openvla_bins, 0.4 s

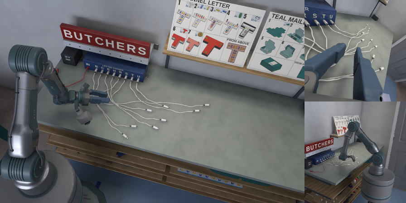R -253 -9 1393, 87 8 49, 31 68 -66, 27. Base. Camera 1255, 7 -57 -82

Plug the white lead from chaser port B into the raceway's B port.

158 179 103 123 178 192 85 128 128 128
